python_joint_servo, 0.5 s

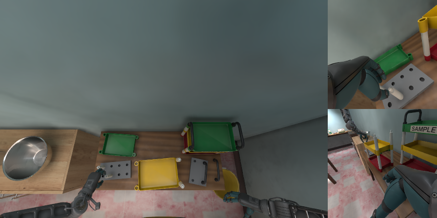R joints 0 79 -94 88 7 37 51, -22 -381 214, -50 36 -78, 69 71 -11, 96, tips 15 -12 123, 21 106 124, 4 106 125, -13 107 122. L joints -6 71 -86 102 -59 -48 136, 120 374 165, 0 0 -100, -100 1 0, 26, tips 15 -26 124, 24 -68 125, 7 -67 126, -10 -40 66. Torso joints 660. Base. Head 0 69. Camera 216 0 1078, 36 0 -93, 0 -100 0
right.servo_j([-0.004, 1.378, -1.640, 1.539, 0.123, 0.648, 0.883])
right.gripper.move(0.096)
right.move_thumb(0.015, -0.012, 0.123)
right.move_index(0.021, 0.106, 0.124)
right.move_middle(0.004, 0.106, 0.125)
right.move_ring(-0.013, 0.107, 0.122)
left.servo_j([-0.107, 1.235, -1.506, 1.774, -1.033, -0.830, 2.379])
left.gripper.move(0.026)
left.move_thumb(0.015, -0.026, 0.124)
left.move_index(0.024, -0.068, 0.125)
left.move_middle(0.007, -0.067, 0.126)
left.move_ring(-0.010, -0.040, 0.066)
torso.move(0.660)
base.move(0.000, 0.000, 0.000)
head.move(0.001, 1.200)

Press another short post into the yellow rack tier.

left.servo_j([-0.108, 1.121, -1.493, 1.611, -1.070, -0.799, 2.433])
left.move_thumb(0.015, -0.027, 0.124)
left.move_middle(0.007, -0.068, 0.126)
head.move(-0.002, 1.200)
